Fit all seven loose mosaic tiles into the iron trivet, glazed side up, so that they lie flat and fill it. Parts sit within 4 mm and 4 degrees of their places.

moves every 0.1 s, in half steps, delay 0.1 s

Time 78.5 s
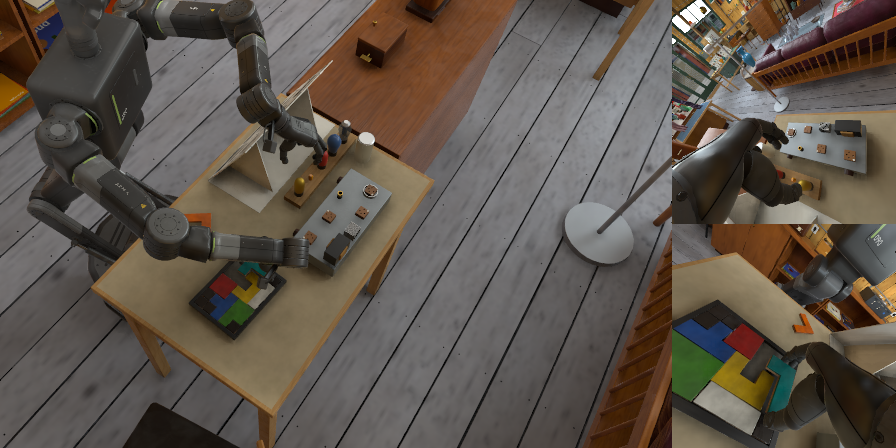C559 R486861424500600500418500558078t515502625i524596626m506596625r490543556l478542551e436793411 L510793469500600500401500485061t515491624i524415625m506415626r490459566l479461559e468755543

hold
R496498502501500501500
R496500502
R496502502
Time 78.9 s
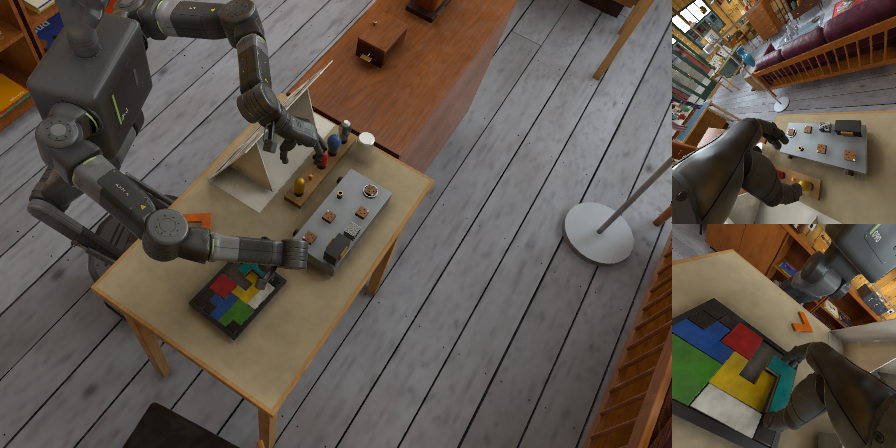C559 R486862424499600500419499559078t515502625i524596626m506596625r490543556l478542551e435794411 L510793469500600500401500485061t515491624i524415625m506415626r490459566l479461559e468755543

hold
hold
hold
R499498501499498501500
hold
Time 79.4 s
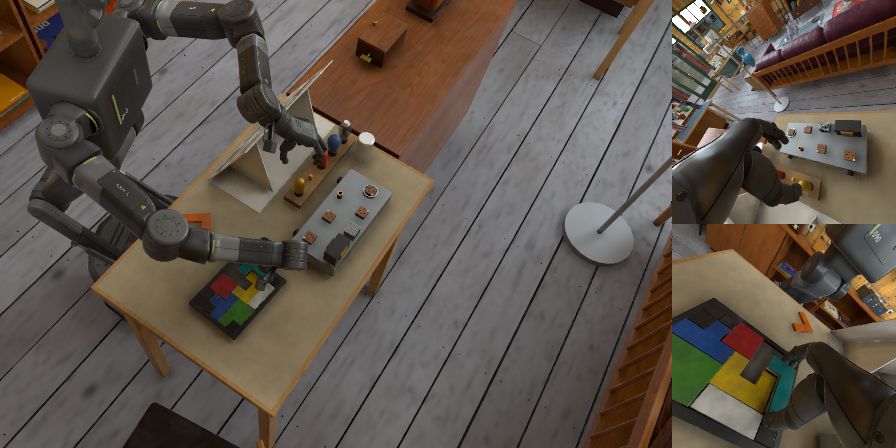C559 R486862424499600500419499559078t515502625i524596626m506596625r490543556l478542551e435794411 L510793469500600500401500485061t515491624i524415625m506415626r490459566l479461559e468755543

R497500503
R497500503
R500500503
hold
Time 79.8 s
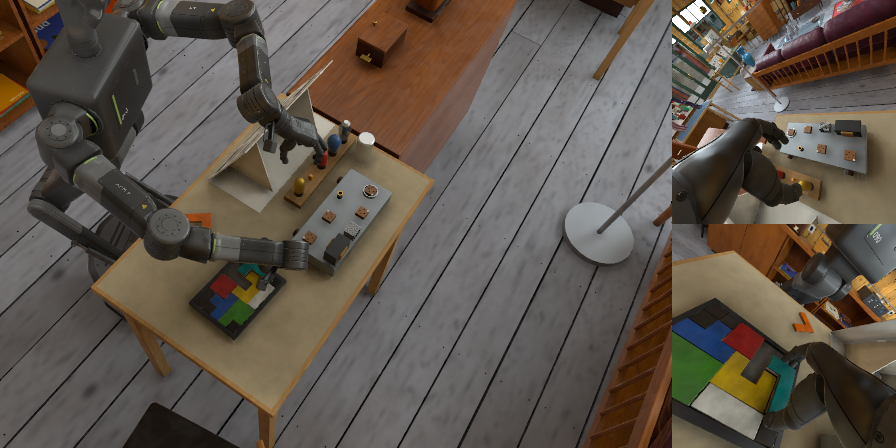C559 R486863424498600500419499558078t515502625i524596626m506596625r490543556l478542551e436794412 L510793469500600500401500485061t515491624i524415625m506415626r490459566l479461559e468755543

R499502504494500497500
R497502506488500495500
R497504506486500492500e497486489
R497502506486500492500
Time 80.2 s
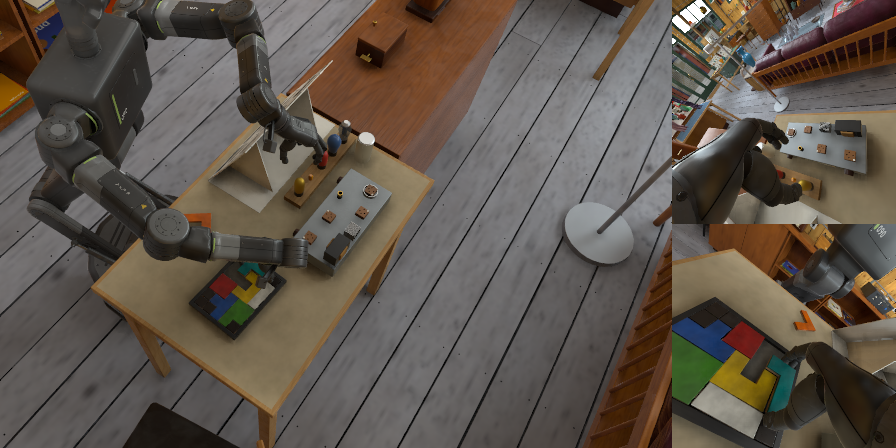C559 R486863425500600496419502558078t515502625i524596626m506596625r490543556l478542551e435794411 L510793469500600500401500485061t515491624i524415625m506415626r490459566l479461559e468755543

hold
hold
hold
R497498503t501509500i499496500m500496500
